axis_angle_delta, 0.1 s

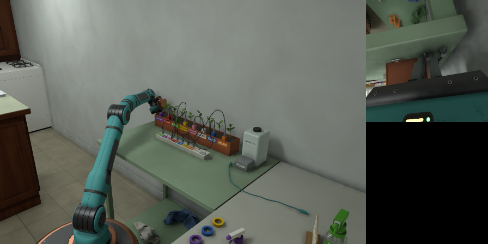R 846 476 16, 15 -69 -71, 98 21 0, 12. Base. Camera -296 -1232 816, 57 73 -37, 79 -61 1

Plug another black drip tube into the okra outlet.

position: 0.0 0.0 -0.1; gripper: 0.0
